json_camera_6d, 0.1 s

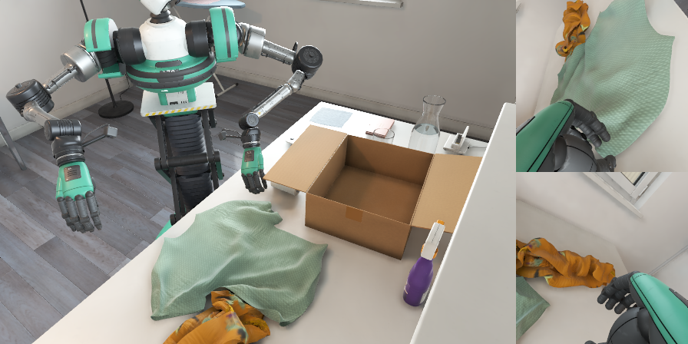R -384 109 861, 13 88 46, 35 39 -85, 51, tips 15 14 124, 21 80 125, 4 80 125, -13 81 122, -28 83 110. L -7 51 1240, 30 77 55, 20 -62 76, 18, tips 15 -30 124, 21 -63 125, 4 -64 125, -13 -63 122, -27 -65 109. Camera 852, -5 -79 -60
{"right": {"position": [-0.384, 0.109, 0.861], "rotation": [0.927, -0.268, 0.261, 0.352, 0.391, -0.850], "gripper": 0.051, "thumb": [0.015, 0.014, 0.124], "index": [0.021, 0.080, 0.125], "middle": [0.004, 0.080, 0.125], "ring": [-0.013, 0.081, 0.122], "little": [-0.028, 0.083, 0.110]}, "left": {"position": [-0.007, 0.051, 1.240], "rotation": [-0.931, 0.117, 0.346, 0.203, -0.621, 0.757], "gripper": 0.018, "thumb": [0.015, -0.030, 0.124], "index": [0.021, -0.063, 0.125], "middle": [0.004, -0.064, 0.125], "ring": [-0.013, -0.063, 0.122], "little": [-0.027, -0.065, 0.109]}}

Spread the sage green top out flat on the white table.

{"right": {"position": [-0.384, 0.109, 0.860], "rotation": [0.927, -0.268, 0.261, 0.353, 0.391, -0.850], "gripper": 0.051, "thumb": [0.015, 0.013, 0.124], "index": [0.021, 0.080, 0.125], "middle": [0.004, 0.080, 0.125], "ring": [-0.013, 0.081, 0.122], "little": [-0.027, 0.082, 0.110]}, "left": {"position": [-0.001, 0.065, 1.246], "rotation": [-0.917, 0.103, 0.385, 0.240, -0.629, 0.739], "gripper": 0.003, "thumb": [0.016, -0.039, 0.122], "index": [0.021, -0.059, 0.124], "middle": [0.004, -0.062, 0.125], "ring": [-0.013, -0.063, 0.122], "little": [-0.027, -0.065, 0.109]}}
